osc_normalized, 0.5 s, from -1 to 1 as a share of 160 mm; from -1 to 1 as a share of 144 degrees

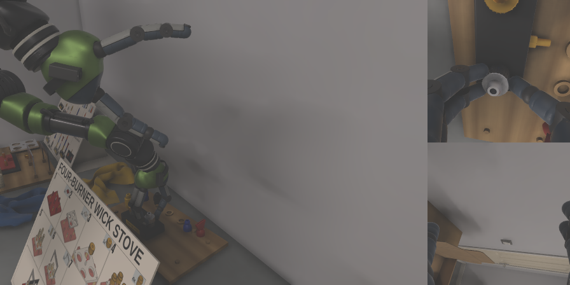R 651 -272 470, 97 -8 -24, 24 -2 97, 126, tips 0 -75 146, 12 74 147, -12 74 147. L 602 40 62, -11 -10 -99, 85 51 -14, 21, tips 0 19 144, 12 -19 146, -12 -20 146. Base. Camera 632 -698 562, 17 91 -37, 98 -19 0

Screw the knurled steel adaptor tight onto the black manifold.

[0.001, 0.000, 0.000, 0.000, 0.000, 0.000, -1.00, 0.000, 0.000, 0.000, 0.000, 0.000, 0.000, 0.000, 0.000, 0.000, -0.016, 0.010, 0.001, 0.004, -0.001, 0.358, 0.52, 0.000, 0.021, -0.001, 0.000, -0.029, 0.001, 0.000, -0.034, 0.002, 0.000, 0.000, 0.000]
